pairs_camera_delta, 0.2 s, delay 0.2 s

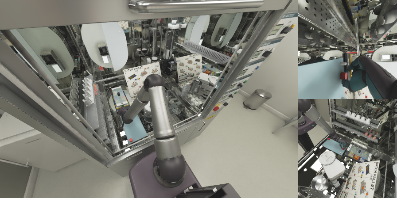R -215 131 928, 21 10 97, -90 -36 23, 9, tips 15 27 124, 16 60 125, 6 44 70, -9 40 61, -21 40 56. Base. Camera 784, 0 -70 -72

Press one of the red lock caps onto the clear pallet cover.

position x=-2 y=-58 z=-46 rotation rx=+0.0 ry=-0.7 rz=-0.7 grip=-9 thumb thumb_x=+2 thumb_y=+20 thumb_z=-7 index index_x=+3 index_y=-19 index_z=-8 middle middle_x=+0 middle_y=+0 middle_z=-5 ring ring_x=-1 ring_y=+1 ring_z=-4 little little_x=+0 little_y=+1 little_z=-3 | base forward=+0 left=+0 turn_left=+0.0
